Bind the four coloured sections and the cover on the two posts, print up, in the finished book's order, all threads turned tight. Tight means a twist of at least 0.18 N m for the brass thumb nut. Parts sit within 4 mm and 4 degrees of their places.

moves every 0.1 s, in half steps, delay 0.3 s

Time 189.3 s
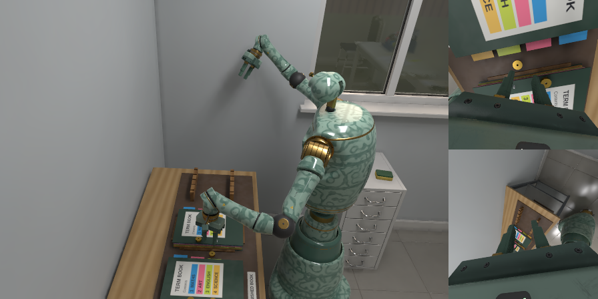C531 R530669733452582468568558545034e608672732 L495774519499600495409501542036e563728499

hold
hold
L498524503
L497550505
L498560506
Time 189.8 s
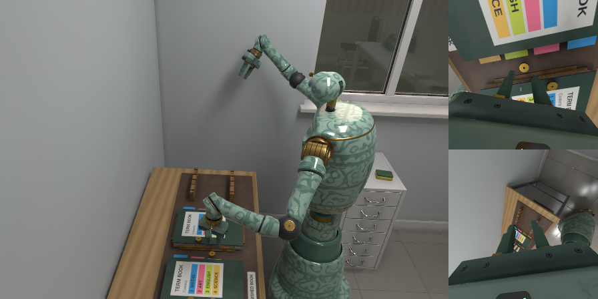C531 R530670733452582468568558545034e608672732 L497775516500600500409500542036e567728496

L499554504
L499542502
L500532500
L500518500
hold
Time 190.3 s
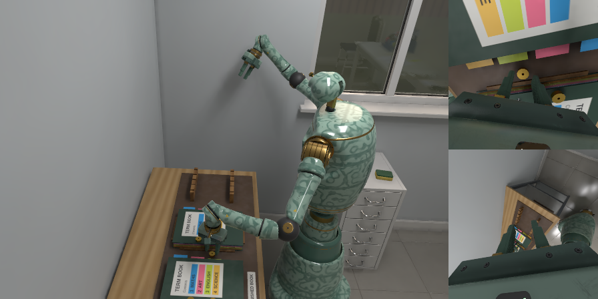C531 R530670733452582468568558545034e608672732 L497787517500600500409500542036e567734501

hold
L501498498500500500477
hold
hold
hold
